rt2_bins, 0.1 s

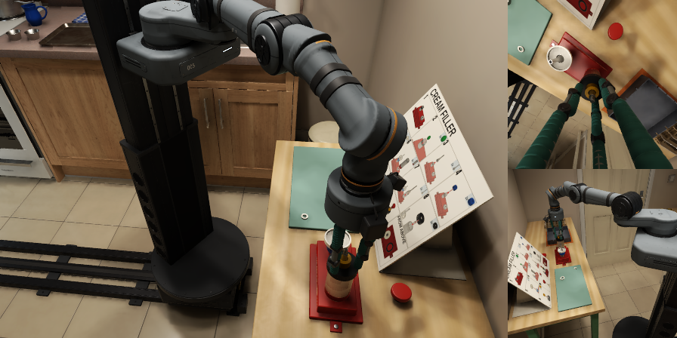R 702 -148 1013, 1 0 -100, 91 41 1, 39. Base. Camera 863 -567 1615, -51 55 -66, 75 66 -2

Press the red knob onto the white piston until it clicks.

0 128 128 128 128 128 128 178 128 128 128
